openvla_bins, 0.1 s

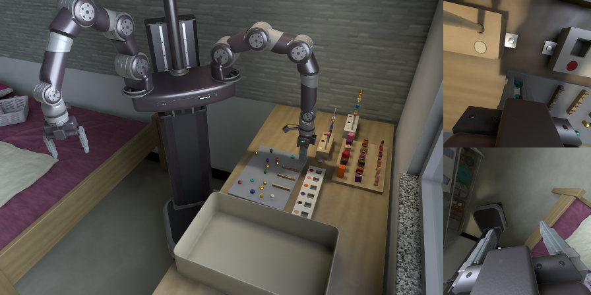R -526 12 1125, 4 80 59, -97 19 -18, 94. L 374 35 1485, 4 81 59, -42 55 -72, 16. Base. Camera 951, -4 -81 -59

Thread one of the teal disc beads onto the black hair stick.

128 128 128 128 128 128 255 130 114 119 128 128 128 0 128 128 128
